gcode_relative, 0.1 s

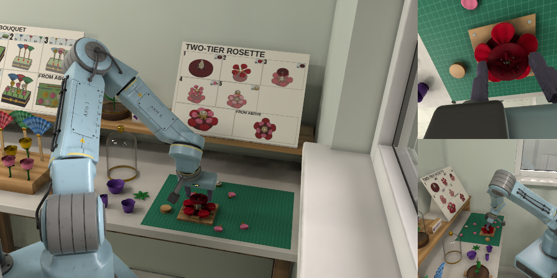R 482 141 64, 27 21 -94, 60 -80 0, 52. Camera -261 -729 775, 61 67 -42, 75 -66 5

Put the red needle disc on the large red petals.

G91 G1 X-0.1 Y0.0 Z-3.3 A0.0 B0.0 C0.0 S46.2
